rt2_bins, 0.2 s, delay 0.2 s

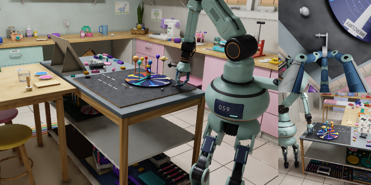R -173 -373 802, 9 -10 -99, -100 -4 -9, 9, tips 0 -14 146, 11 8 146, -8 5 144. Base. Camera 1372 286 1331, -80 -50 -34, -54 84 2

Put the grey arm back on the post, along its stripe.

0 127 128 129 137 112 115 255 128 128 128 128 128 128 127 128 129 128 128 128
